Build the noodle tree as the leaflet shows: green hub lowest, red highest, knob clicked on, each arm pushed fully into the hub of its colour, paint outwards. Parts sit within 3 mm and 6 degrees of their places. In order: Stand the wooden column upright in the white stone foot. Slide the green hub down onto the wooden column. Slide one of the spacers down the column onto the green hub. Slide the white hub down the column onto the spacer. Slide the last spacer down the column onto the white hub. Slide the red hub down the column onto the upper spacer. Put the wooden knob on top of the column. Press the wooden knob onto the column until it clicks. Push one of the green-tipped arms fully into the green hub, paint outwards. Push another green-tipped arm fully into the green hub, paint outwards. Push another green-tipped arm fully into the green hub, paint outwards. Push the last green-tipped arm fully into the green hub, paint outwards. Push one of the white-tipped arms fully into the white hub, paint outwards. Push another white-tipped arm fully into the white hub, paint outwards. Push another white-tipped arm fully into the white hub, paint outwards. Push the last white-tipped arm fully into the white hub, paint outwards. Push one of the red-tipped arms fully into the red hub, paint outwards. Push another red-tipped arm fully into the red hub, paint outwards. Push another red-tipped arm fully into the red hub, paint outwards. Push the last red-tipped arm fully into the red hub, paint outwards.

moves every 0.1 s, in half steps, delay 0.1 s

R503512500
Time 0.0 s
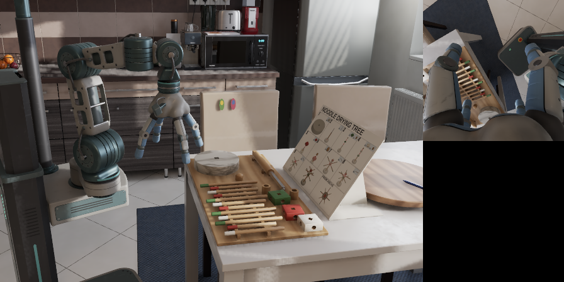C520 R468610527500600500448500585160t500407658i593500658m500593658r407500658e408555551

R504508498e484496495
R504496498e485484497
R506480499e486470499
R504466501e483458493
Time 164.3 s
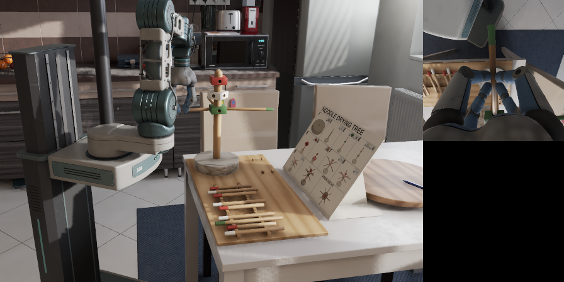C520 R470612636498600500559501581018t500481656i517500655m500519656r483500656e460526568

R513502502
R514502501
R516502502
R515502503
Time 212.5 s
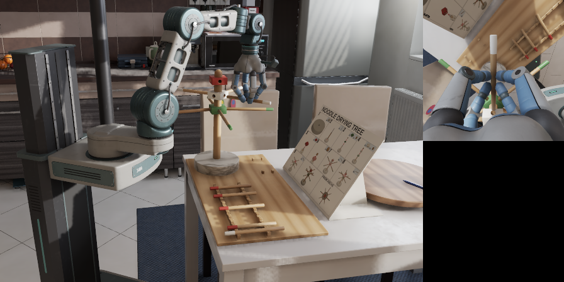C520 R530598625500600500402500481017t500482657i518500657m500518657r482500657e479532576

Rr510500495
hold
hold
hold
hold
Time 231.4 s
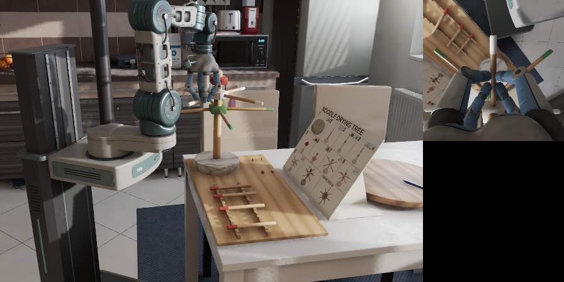C520 R490598622499600499480501598017t500482656i518500656m500518657r482500656e457526560

hold
Rt500504498i494500497m499493497r507500497
Rt500499500i500500501m500500499r501500500
Rt500498500i502500500m500502500r498500500
Rt500496500i504500500m500504500r496500500
Rt500496500i504500499m500504500r495500499
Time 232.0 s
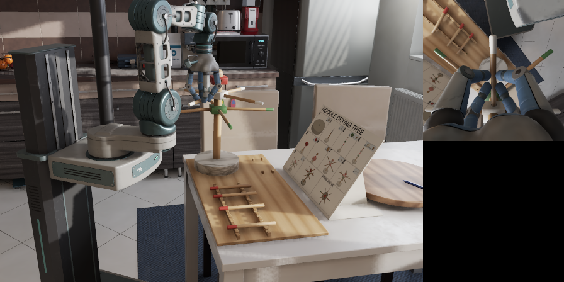C520 R490598622499600499480501598022t500479657i520500657m500521657r480500657e457526560

hold
Rt500498500i503500500m500503500r497500500
Rt500498501i503500501r498500501
R504496501m500502501r498500501
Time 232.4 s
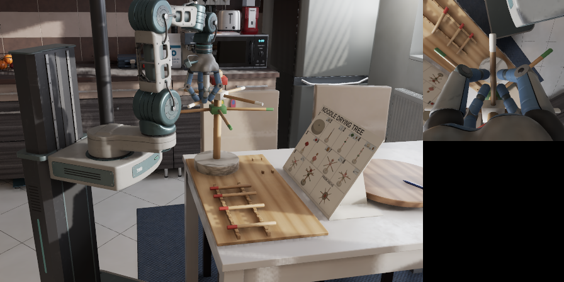C520 R490598622499600499480501598029t500476657i524500657m500524657r476500657e457526560

R503486500
R505472496501502498500t500499500
R506460492501504498500i501500500m500501500
R514460478500512500500
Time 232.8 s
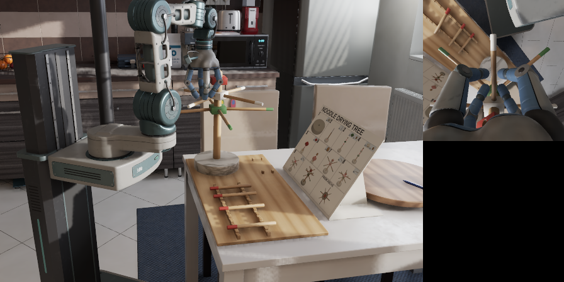C520 R490592621500600500481500598032t500474657i525500657m500526658r475500657e456526559

R523470458500522500500
R534488436502536501500
R544508416502550501500
R551528403499560502500
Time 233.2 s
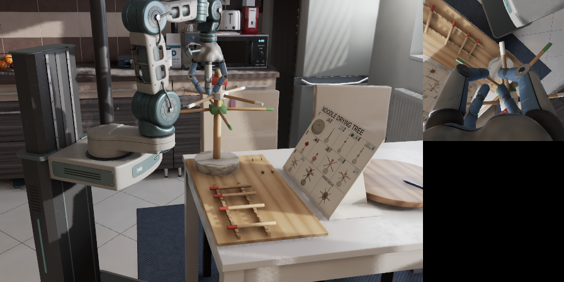C520 R496588609500600501506499600033t500474657i526500657m500526658r475500657e452526553

R552542399499568502500e473502458
R548554397500574500500
R544562399498574499500
R543562400498574499500
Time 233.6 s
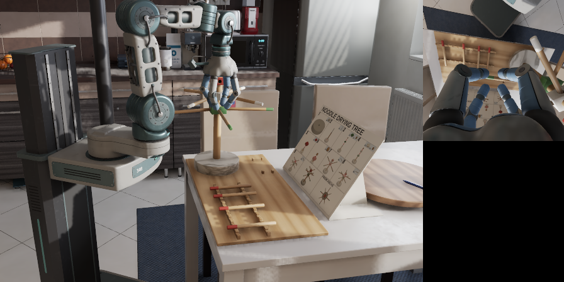C520 R506599587499600501556500583033t500474657i526500657m500526658r475500657e449526548

R543562400498574499500
R541562396498574499500
R540560398498574499500
R540560401498574499500
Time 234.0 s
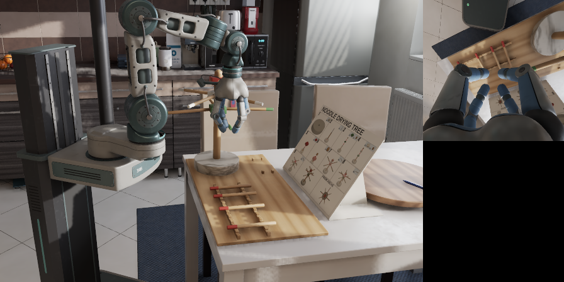C520 R514611565500600501591500542033t500474657i526500657m500526658r475500657e452526546

R542564399497574500500
R542564399498574499500
R542562399498574499500
R540562401498572499500
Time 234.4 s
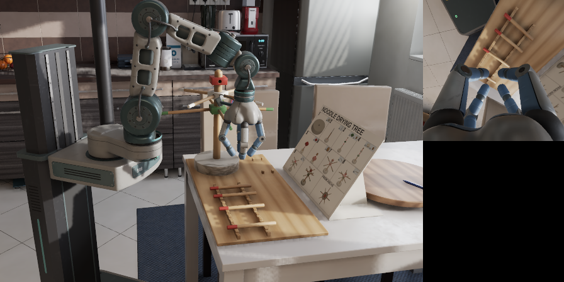C520 R522624544499600500599501489033t500474657i526500657m500526658r475500657e462527544

R540562405498568499500
R533560420500558497500
R526560440500542497500
R519554464498526499500
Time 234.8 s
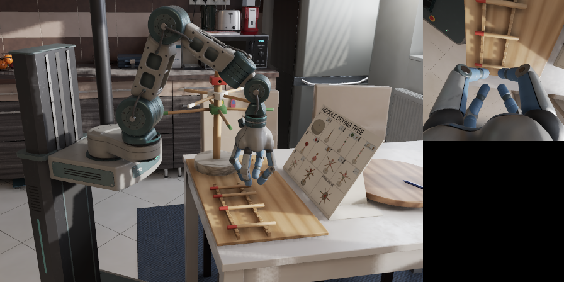C520 R528637527499600501586501449033t500474657i526500657m500526658r475500657e475531537

R513544485498512499500
R508528496
R504514501
R504506501498500499500
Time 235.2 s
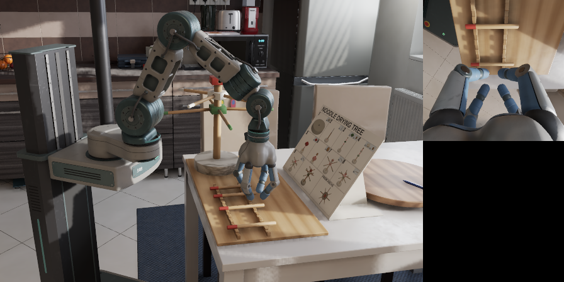C520 R529643525500600500583500444033t500474657i526500657m500526658r475500657e479533536

hold
R503502500
R503506500
R503520500e472506504
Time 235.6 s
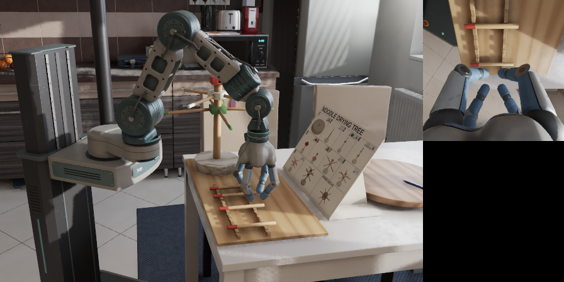C520 R529643525500600500583500444033t500474657i526500657m500526658r475500657e479533536

R503538500e472524504
R504548498e472532504
R504546498e474530506
R504536501e472524507
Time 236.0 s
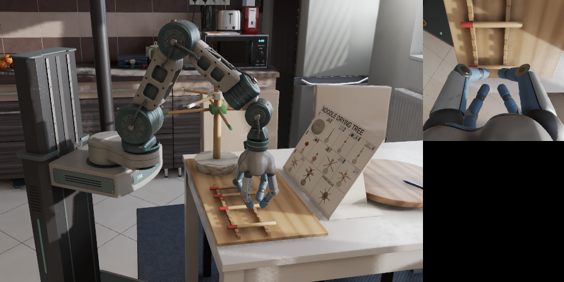C520 R529652525500600500583500444033t500474657i526500657m500526658r475500657e479542536

R503520500
R503506500
hold
hold
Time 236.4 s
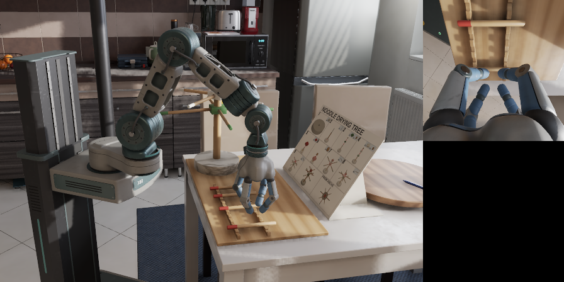C520 R529653525500600500583500444033t500474657i526500657m500526658r475500657e478544536

hold
Rt500503500i497500500m500497500r502500500
Rt500503499i495500498m500495498r504500498
Rt500502500i498500500m500498500r502500500
Rt500503499i496500499m500495499r504500499
Rt500500501i501500501m500501501r500500501
R504514501r499500501
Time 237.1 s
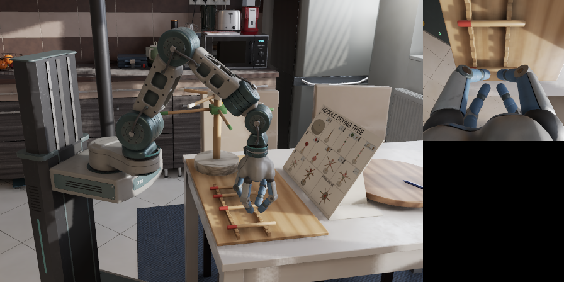C520 R529654525500600500583500444024t500478657i522500657m500521657r478500656e478544536

R504528501
R504546501
R506558499
R504554501
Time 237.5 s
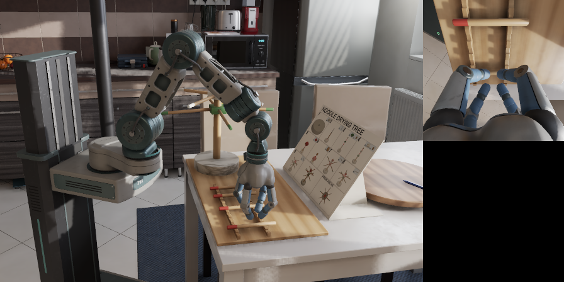C520 R529662525500600500583500444028t500477658i523500657m500523658r477500657e484547535

R503540500
R503528500
R504522498
R504514498
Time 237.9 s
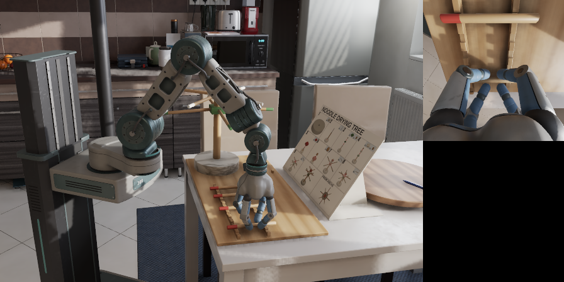C520 R529668525500600500583500444028t500477658i523500657m500523658r477500657e487550534

R503508500
hold
hold
Rt500506500i496500500m500495500r505500500
Ri495500500
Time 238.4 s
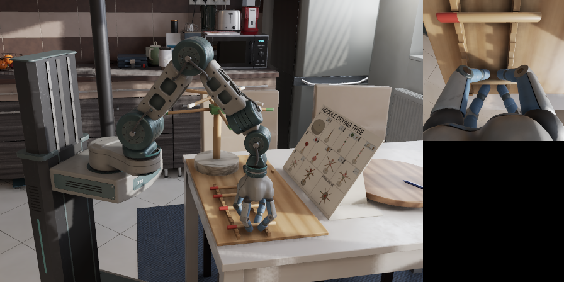C520 R529669525500600500583500444027t500477658i523500657m500523658r477500657e488550534

Rt500506499m500495500r505500500
Rt500501499i495500500m500500499r499500499
Rt500504498i497500499m500496498r504500498
Rt500507497i492500496m500490495r510500495
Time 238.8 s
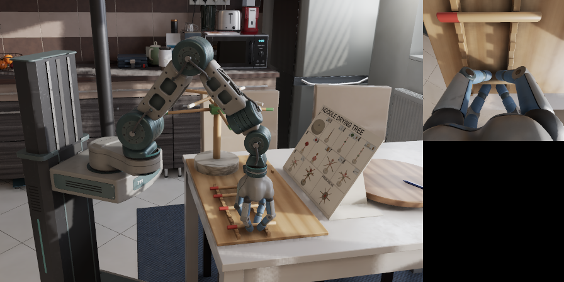C520 R529669525500600500583500444021t500481658i519500658m500521658r479500658e488550534

Rt500511496i488500493m500484493r516500493
Rt500511495i486500492m500483492r517500492
Ri487500493
hold
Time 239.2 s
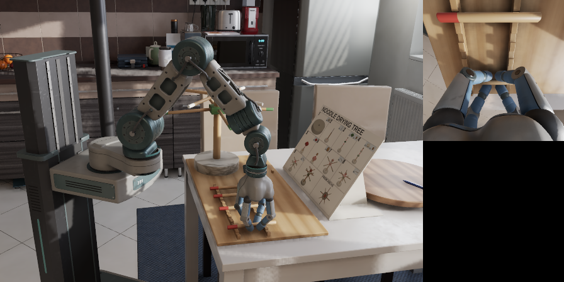C520 R529669525500600500583500444016t500483657i517500657m500519657r481500657e488550534

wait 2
R504502498
R504492498
R503480500
R504464505500496500500
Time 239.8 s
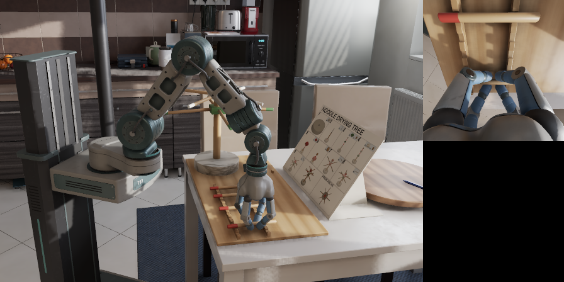C520 R529666525500600500583500444016t500483657i517500657m500519657r481500657e486549535

R505448514500488500500
R504436535500472500500
R505430558502454501500
R507426579500438503500
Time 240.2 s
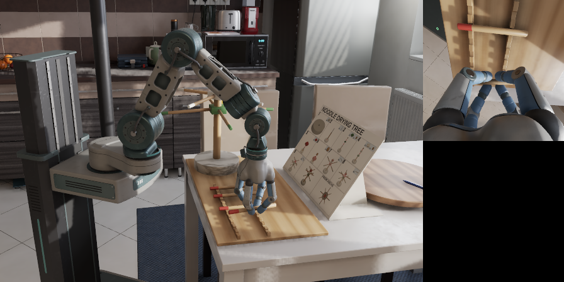C520 R529653532501600500592499461016t500483657i517500657m500519657r481500657e478543539

R509424593499426502500
R507424602499422502500
R507424602500420503500
R508424600502420501500
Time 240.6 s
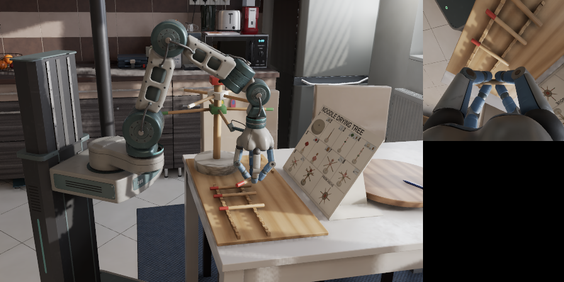C520 R530636553500600500599500515016t500483657i517500657m500519657r481500657e470539548

R508422600502422501500
R507422602499422502500
R507422602499422502500
R507422602502420501500
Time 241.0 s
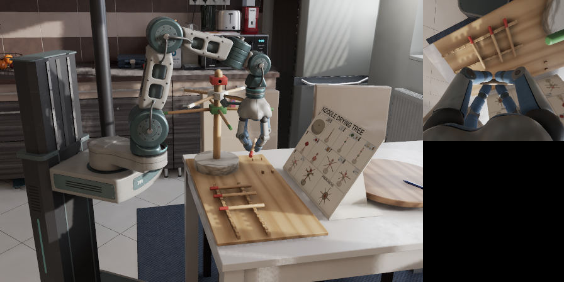C520 R531619574501600499575500566016t500483657i517500657m500519657r481500657e467538554

R508422600502420501500m499485493
R509426603499420502500
R509430606499422502500m499485493
R508442595502430501500m499485493
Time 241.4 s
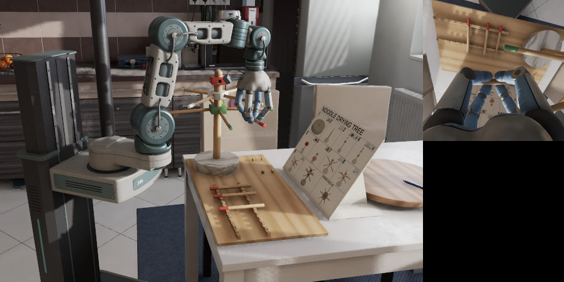C520 R532602595500600499526500596016t500483657i517500657m500519657r481500657e471538562

R508456578502442501500m499485493
R506468569500448500500m499485493e501498550
R509462579500446500500m498485493e498498568
R512456593502440501500m498485492e506500576
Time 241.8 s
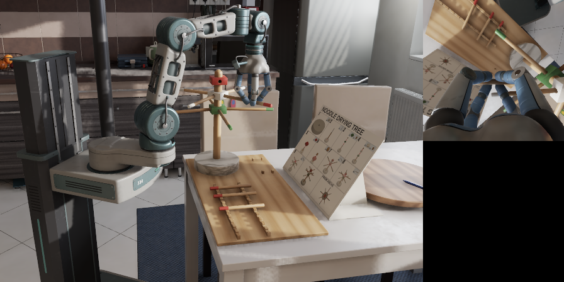C520 R533594611501600499485501599016t500483657i517500657m500519657r481500657e474539573

R513458601502434501500m498485492e522508575
R517470612502428501500m498485492
R519482613500428500500m498485493
R513488608500434500500m498485493
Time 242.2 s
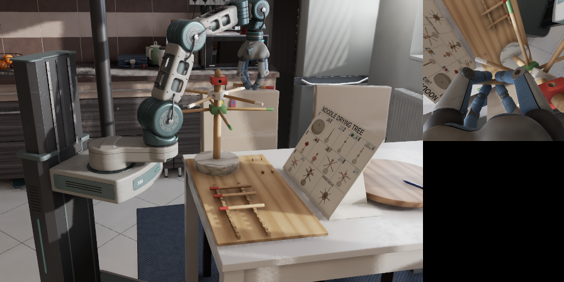C520 R535586634500600500439500579016t500483657i517500657m500519657r481500657e483544591

R503494587500446500500m498485493
R490498557500462500500m498485493
R480500535500476500500m498485493
R478500513m498485493
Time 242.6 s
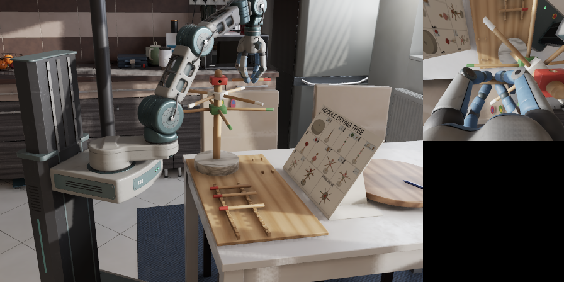C520 R532585647500600500418500557016t500483657i517500657m500519657r481500657e486547601

R482502501m498485493
R492502497m498485492r515501493
Ri487501493m498485492r515501493
R504502501500498500500i487501493m498485492
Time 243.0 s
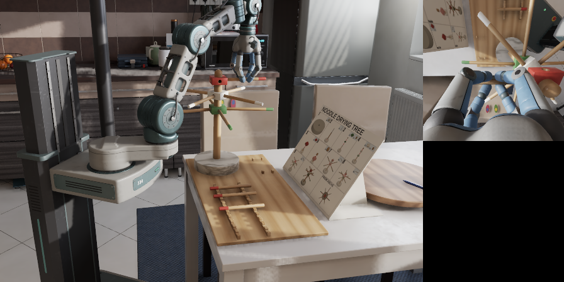C520 R529584647500600500418500557016t500483657i517500657m500519657r481500657e484546600

Ri487501493m498485492
R503502500i487501493m498485492
Ri487501493m498485492
Ri487501493m498485493
Ri487501493m498485493r516501492
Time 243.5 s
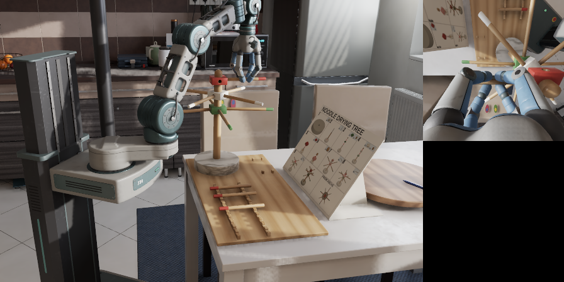C520 R529584647500600500417500556016t500483657i517500657m500519657r481500657e484546600

Ri487501493m498485493r516501492
R499502502501502498500i487501493m498485492
R496502502502504497500i487501493m498485492
R493502500i487501493m498485492
R492502497i487501493m498485492
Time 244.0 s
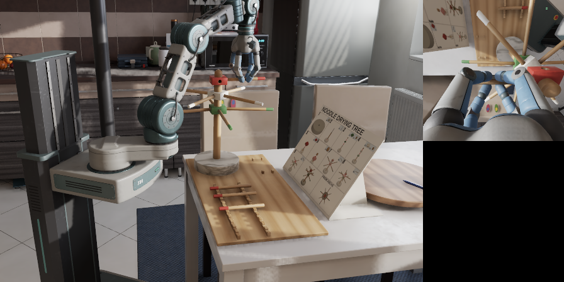C520 R528585647502600500418501558016t500483657i517500657m500519657r481500657e482545598

R492502497i487501493m498485492
R492502497m497485493
R491500499i487501493m497485493
R491502499m497485493
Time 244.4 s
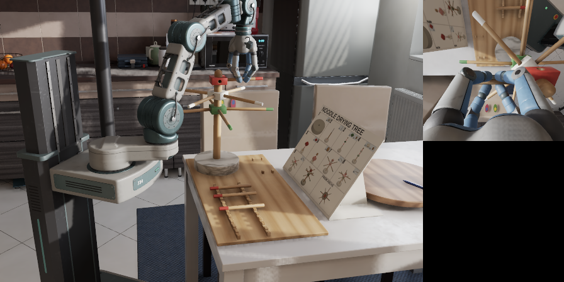C520 R526584647502600501418501558016t500483657i517500657m500519657r481500657e480543596

R492502497m497485493r515501493
R492502497i487501493m497485492
R491500499i487501493m497485492
R491500499m497485492r516501492
